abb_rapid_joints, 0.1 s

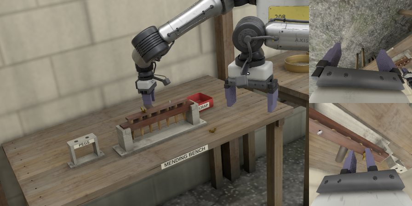R joints 70 27 131 102 -64 -66 114, 125 -629 203, 1 0 -100, 97 24 1, 27. L joints 80 15 -81 90 80 -96 73, 528 0 452, 0 0 -100, 0 -100 0, 94. Torso joints 595. Base. Camera 1373 335 862, -74 -55 -39, -55 82 -13
T_ROB_R: MoveAbsJ [70.1,27.4,130.6,102.4,-63.6,-65.6,113.7], vmax, fine, tool0;
T_ROB_R: g_MoveTo 26.7;
T_ROB_L: MoveAbsJ [80.2,15.0,-81.1,89.6,80.5,-96.2,73.3], vmax, fine, tool0;
T_ROB_L: g_MoveTo 94.0;
Set_torso [595.1];
Set_base [0.0,0.0,0.0];

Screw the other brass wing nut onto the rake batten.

T_ROB_R: MoveAbsJ [63.5,22.2,130.3,107.8,-56.1,-72.5,81.3], vmax, fine, tool0;
Set_base [0.0,-0.1,0.0];
